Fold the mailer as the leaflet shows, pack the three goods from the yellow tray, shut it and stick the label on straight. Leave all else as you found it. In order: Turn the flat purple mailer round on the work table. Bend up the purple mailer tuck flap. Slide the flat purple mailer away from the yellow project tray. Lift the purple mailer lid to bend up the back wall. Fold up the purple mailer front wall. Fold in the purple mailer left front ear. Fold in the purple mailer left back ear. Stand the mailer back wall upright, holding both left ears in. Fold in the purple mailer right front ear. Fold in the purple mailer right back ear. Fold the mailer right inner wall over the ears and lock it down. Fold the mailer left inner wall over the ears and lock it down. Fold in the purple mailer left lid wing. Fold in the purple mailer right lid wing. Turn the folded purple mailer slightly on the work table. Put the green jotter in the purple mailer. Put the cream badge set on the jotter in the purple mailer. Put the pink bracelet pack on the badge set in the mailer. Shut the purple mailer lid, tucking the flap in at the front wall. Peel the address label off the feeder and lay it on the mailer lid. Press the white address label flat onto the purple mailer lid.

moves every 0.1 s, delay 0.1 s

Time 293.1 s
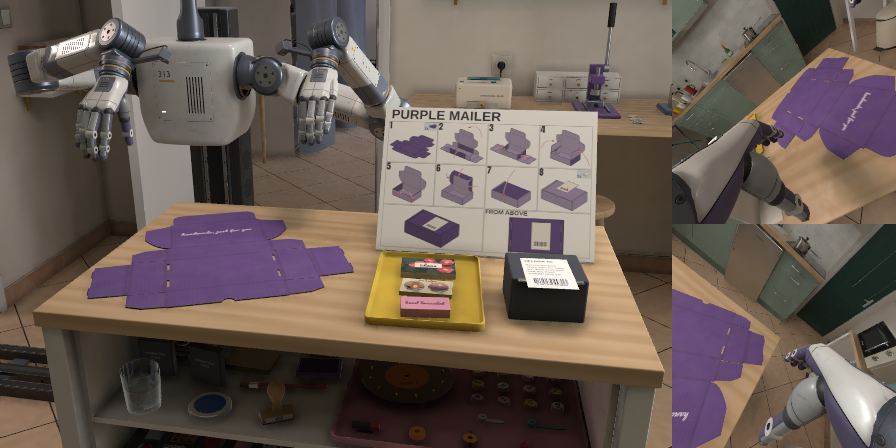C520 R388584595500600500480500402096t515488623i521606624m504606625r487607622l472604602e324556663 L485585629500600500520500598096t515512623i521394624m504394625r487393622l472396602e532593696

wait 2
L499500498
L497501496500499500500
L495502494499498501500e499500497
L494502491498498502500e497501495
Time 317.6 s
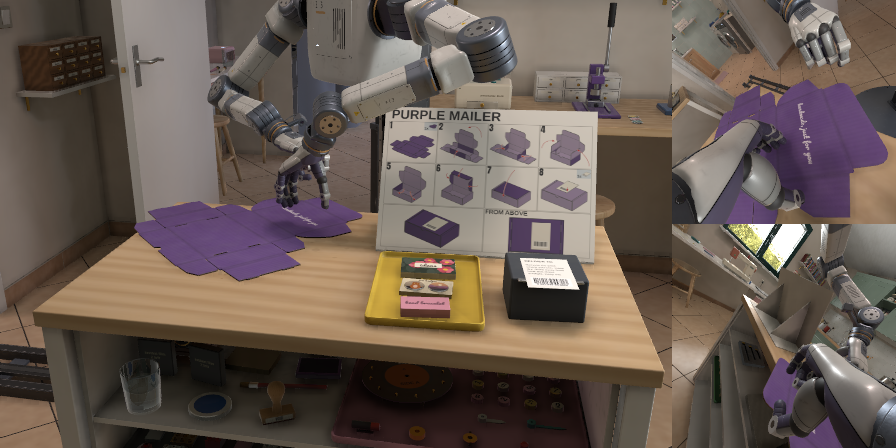C520 R485624670531590469563456435025t516519606i516575607m506544575r490540566l479539560e418589773 L482622618514599498575489435073t515497624i521409625m504409625r488408622l472407608e566539590

R500502500 L503516517500512496500
R500502500 L501517507500505498500
R500502500 L500515501
R500502500 L500512500
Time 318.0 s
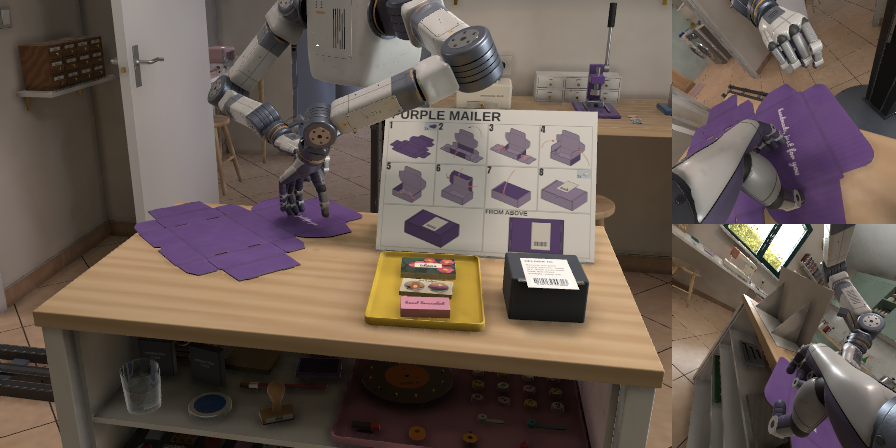C520 R485625670531590469563456435025t516519606i516575607m506544575r490540566l479539560e418589773 L483628622517598497566486427073t515497624i521409625m504409625r488408622l472407608e561542589

R500502500 L500509499
R500502500 L500507500
R500502500 L501507499
hold
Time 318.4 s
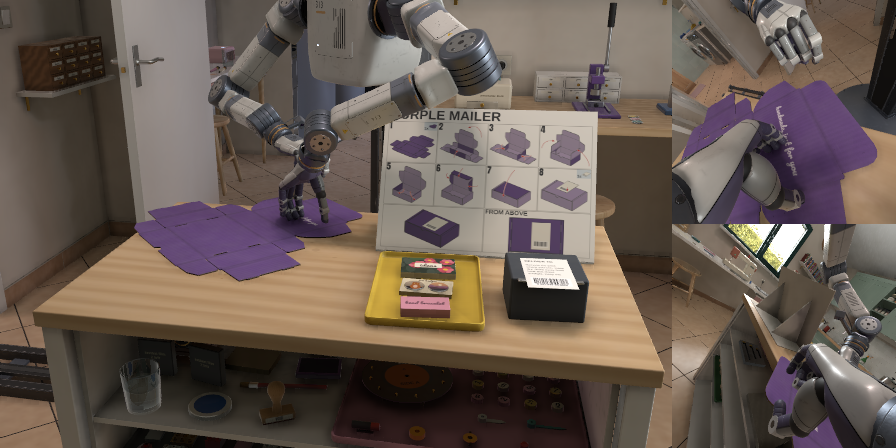C520 R485625670531590468563456436025t516519606i516575607m506544575r490540566l479539560e418589773 L483630622516599497567487427072t515497624i521409625m505411624r488408622l472407608e560544589

Lm499497502
hold
Lm499496502
hold
Lm499496502
R498500499 Lm499495503
hold
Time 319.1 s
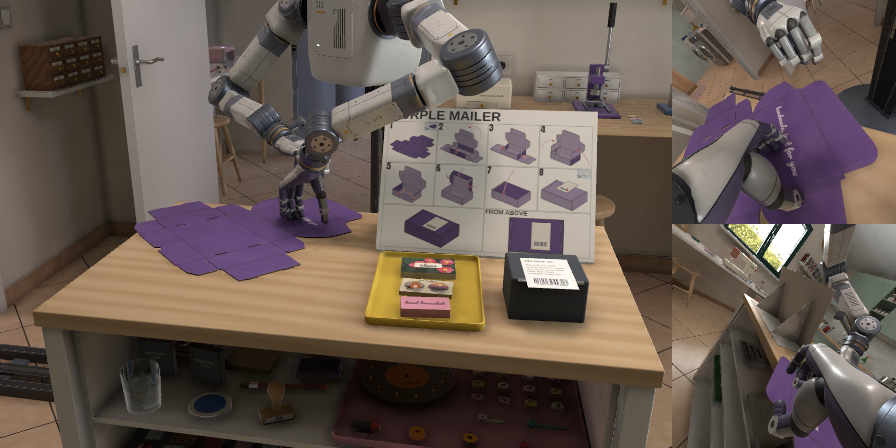C520 R485626670531590469563456436025t516519606i516575607m506544575r490540566l479539560e418589773 L483630622515599497567488426072t515497624i521409625m504411624r488408622l472407608e561544589

Lm498494503
hold
Lm498493502
R501504497
R506517493 Lm498492502
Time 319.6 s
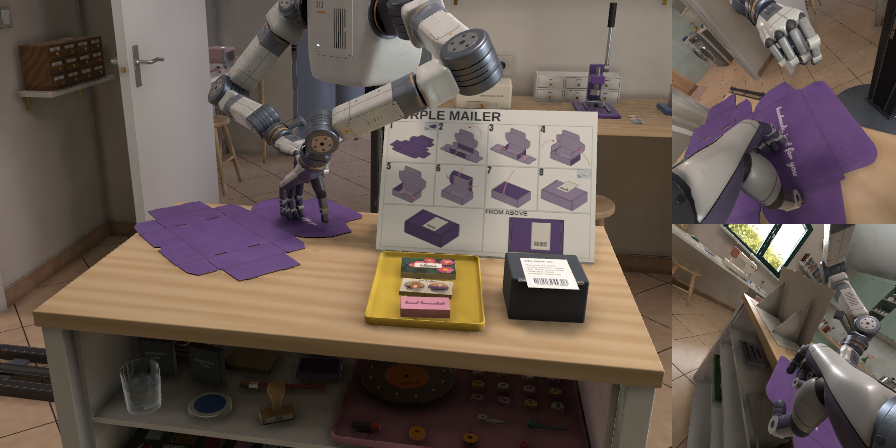C520 R485626670530590468563456436025t516519606i516575607m506544575r490540566l479539560e418590772 L483630622515599497567488426072t515497624i521409625m504411625r488408622l472407608e561544589

R510528490
R509529491
R506522490500501500500 Lm499491502
R509512485
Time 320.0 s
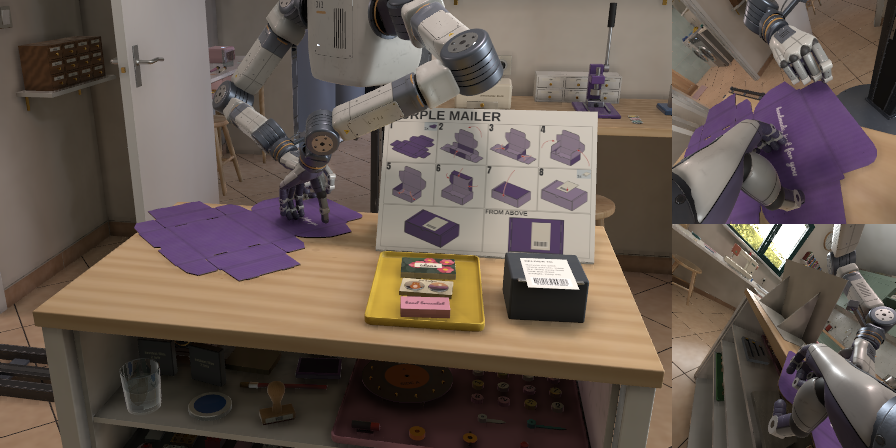C520 R489637666531590468562456435025t516519606i516575607m506544575r490540566l479539560e422594768 L483630622515599498567488426072t515497624i521409625m504411625r488408622l472407608e561544589

R512503481 Lm499491501
R510496485 Lm499490501
R504491492
R500486497 Lm498490501
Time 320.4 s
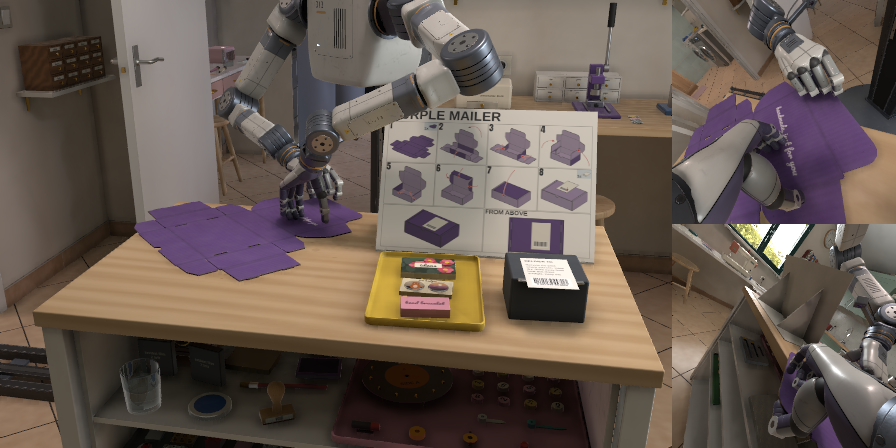C520 R493636661530590468562456435026t516518607i516575607m506544575r490540566l479539560e426597763 L483630622515599498567488426072t515497624i521409625m504410625r488408622l472407608e561544589

R498482498
R494480496
R491480493501500500500t500501499 L501507499m498489502
R487482491502500501500
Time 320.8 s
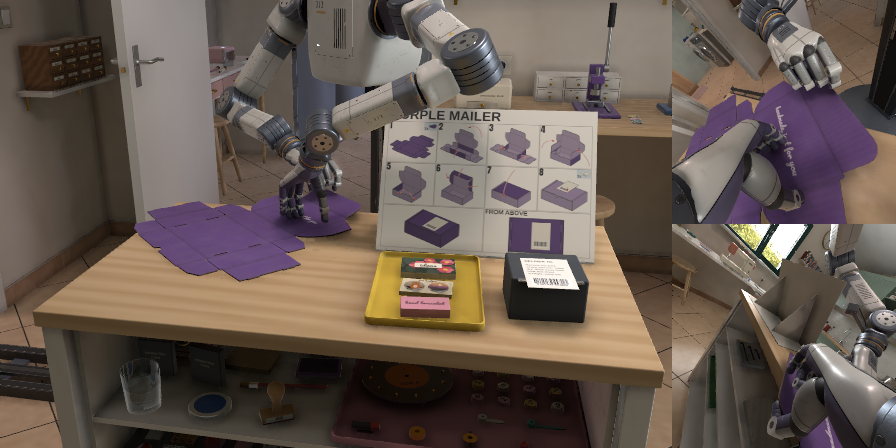C520 R491629660530590469562456435027t518517608i516575607m506544575r490540566l479539560e424595762 L483630622514599498567488426072t515497624i521409625m504411624r488408622l472407608e561544589

R485484488503500502500t498502498 Lm499488502
R483488487504500504500
R483493486504499505500
R483498486505499505500t495503498i500500501 Lm500488502
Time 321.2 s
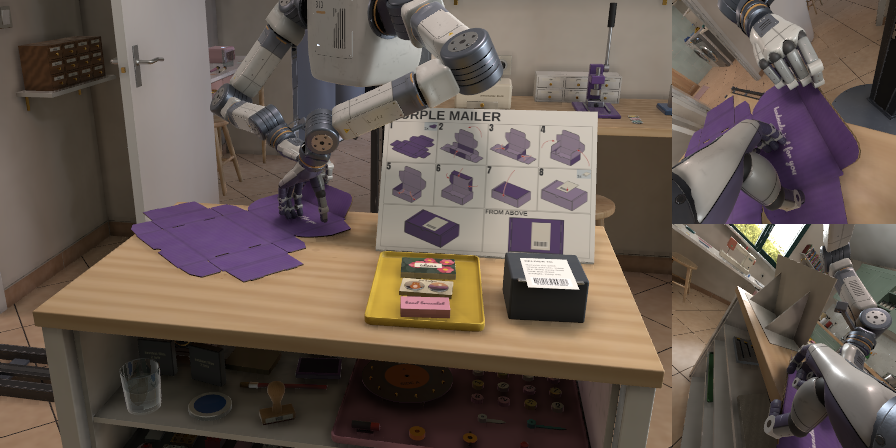C520 R486625657527592472563461433028t521517607i516575606m506544575r490540566l479539560e422594759 L482629622514599497567489427072t515497624i521409625m502410625r488408622l472407608e561544589

R484500486505499505500t494503498
R487502489504499504500t494503499 Lm502490502
R490503491503499503500
R493503493t494502499
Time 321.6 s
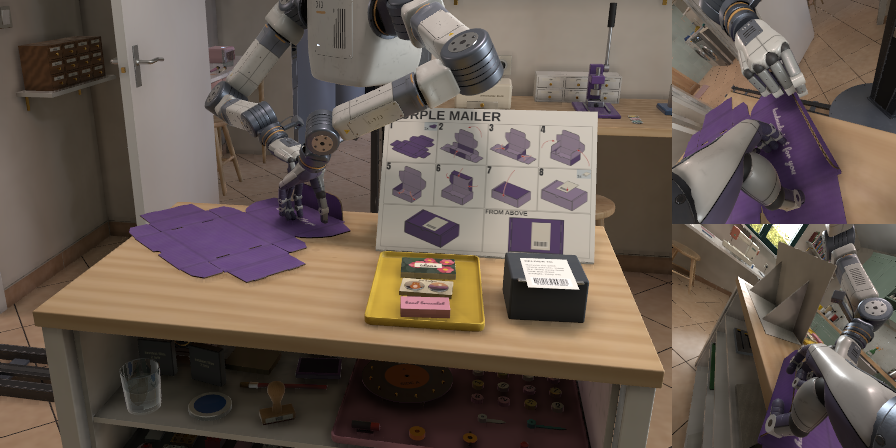C520 R480626653522595477565468431026t519519606i516575607m506544575r490540566l479539560e419591753 L482630622514599497568488427073t515497624i521409625m501408626r488408622l472407608e561544589

R497502496t494502499 Lm503491501
R504499501499500499500t493502499 Lm504491501
R511496506497500497500
R515497509495499496500 Lm504492501
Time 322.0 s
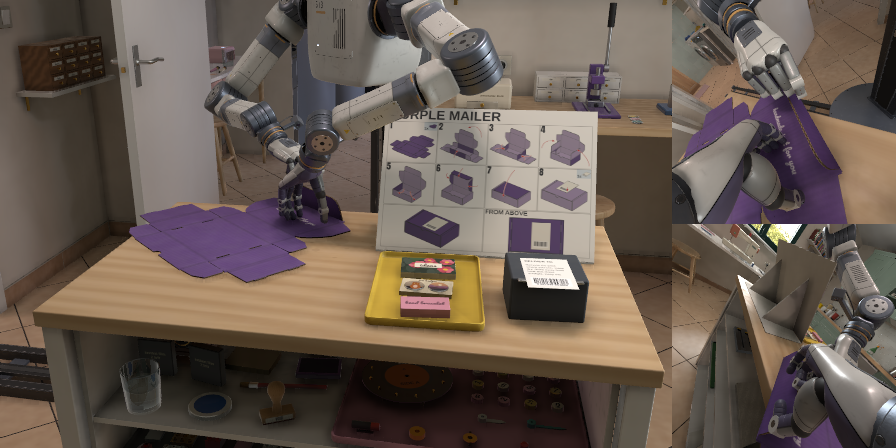C520 R482625654524594476564466431025t514520605i516575607m506544575r490540566l479539560e419592754 L482630622514599497568488427073t515497624i521409625m503408626r488408622l472407608e561544589

R517501511494499496500 L504502501m504492501
R517506512495499495500t499500500 L504485500
R514507516496499496500 L500471494500501498500m503495501
R503501528498500498500t500499501 L491474481500500501500m499505499
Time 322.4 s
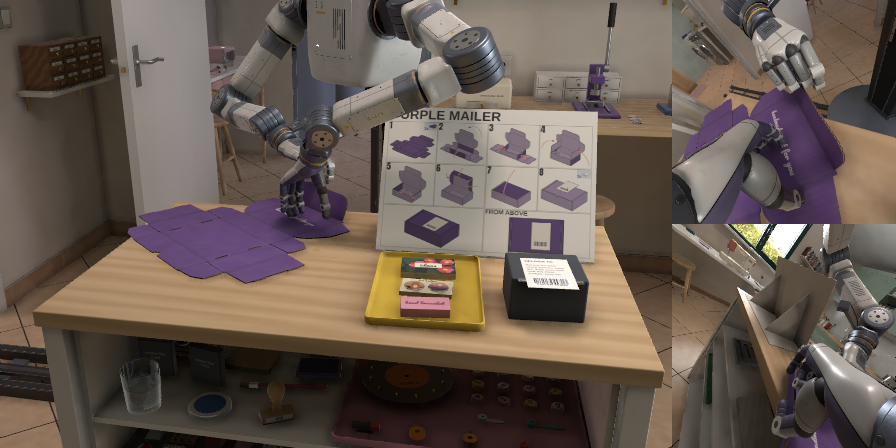C520 R489626659530590469562457435024t512520605i516575607m506544575r490540566l479539560e422594761 L483624621516599497567487427077t515497624i521409625m506400627r488408622l472407608e563541589

R490494539t503498501 L484487470501500504500m498508499
R477490541t504498501 L479498462501499505500m498507499e491500498
R468492532500501499500 L476503457501498506500e488503498
R462498515500504499500 L475505456501498506500e484506498
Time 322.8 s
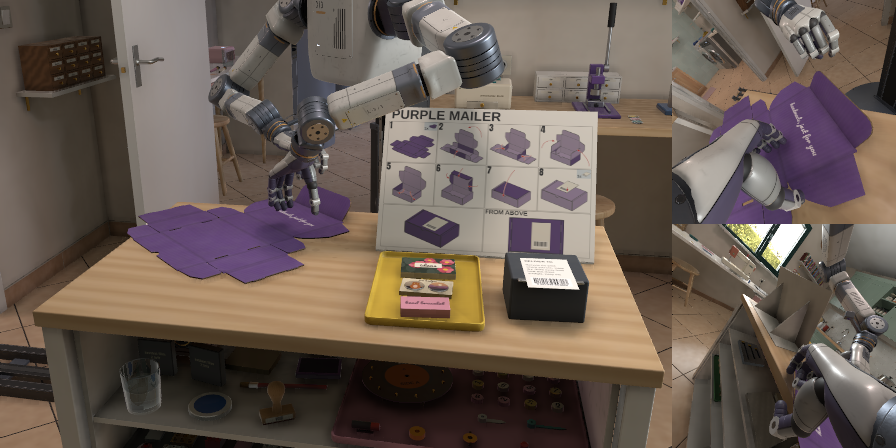C520 R482623673530590468562456435026t515518606i516575607m506544575r490540566l479539560e418589774 L477621608510599498568492427073t515497624i521409625m505408626r488408622l472407608e562541589

R459505500500507500500 L477506456501499506500e482507498
R456510489501509500500 L477505456501499506500
R460511486501508500500 L476505455501498506500
R477507491500505500500 L476506456501498506500
